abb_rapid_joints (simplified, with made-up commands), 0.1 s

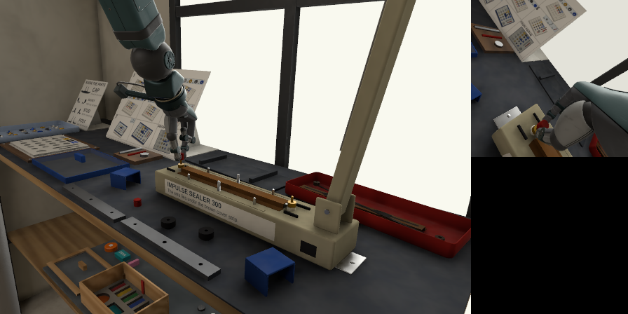R joints 72 40 106 -3 0, 258 -558 95, 0 0 -100, 31 -95 0, 3, tips 16 33 124, 16 57 125, 6 45 63. Torso joints 700. Base. Camera -323 -80 310, 63 -72 -28, -75 -66 3
MoveAbsJ [71.9,40.5,105.6,-3.2,0.1], v10, fine, tool0;
g_MoveTo 3.1;
Set_thumb [15.7,32.8,123.7];
Set_index [16.2,57.1,125.1];
Set_middle [6.5,44.7,62.8];
Set_torso [699.8];
Set_base [0.0,0.0,0.0];

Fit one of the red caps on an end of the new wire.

MoveAbsJ [71.9,40.9,105.5,-3.5,0.1], v30, fine, tool0;
g_MoveTo 0.1;
Set_thumb [16.9,46.0,119.4];
Set_index [18.2,44.7,120.5];
Set_base [-0.1,0.0,0.0];
